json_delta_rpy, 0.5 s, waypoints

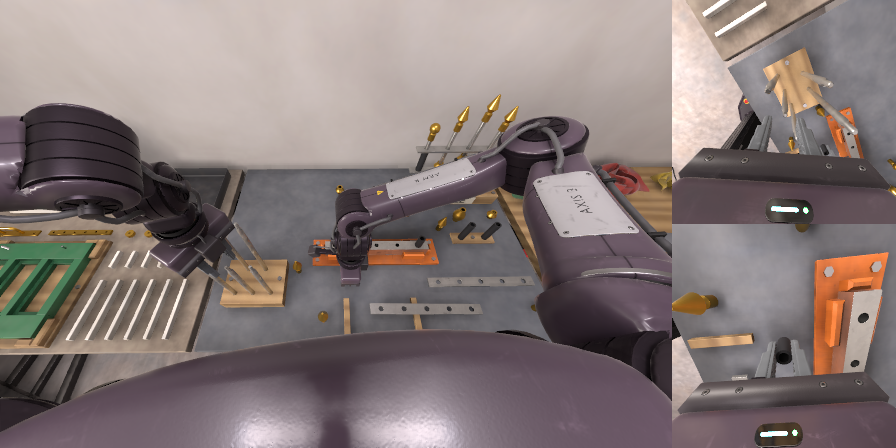R 351 -67 900, 0 0 -100, 99 -10 0, 20. L 332 201 1104, 0 0 -100, 81 -59 0, 34. Base. Camera 125 -7 1520, 55 -6 -83, -11 -99 0

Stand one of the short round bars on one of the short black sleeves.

{"right": {"position": {"x": 84.1, "y": 22.6, "z": 48.7}, "rotation": {"roll": -0.2, "pitch": 0.1, "yaw": 0.0}, "grip": 0.00}, "left": {"position": {"x": 0.5, "y": 0.3, "z": -0.2}}, "base": {"forward": 0.0, "left": -0.1, "turn_left": 0.0}}
